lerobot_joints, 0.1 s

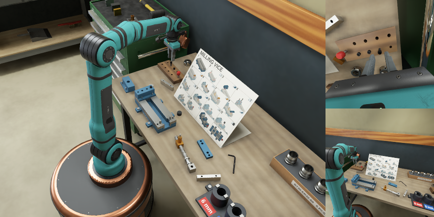R joints -24 2 104 0 74 25, 614 244 905, 0 0 -100, 2 100 0, 28. Camera -142 -941 1842, 36 62 -70, 87 -50 1
{"j1.pos": -23.8, "j2.pos": 1.6, "j3.pos": 103.8, "j4.pos": 0.2, "j5.pos": 74.4, "j6.pos": 24.9, "grip.pos": 25}

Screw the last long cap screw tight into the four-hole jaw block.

{"j1.pos": -23.8, "j2.pos": 1.9, "j3.pos": 105.5, "j4.pos": 0.2, "j5.pos": 72.4, "j6.pos": 25.0, "grip.pos": 25}
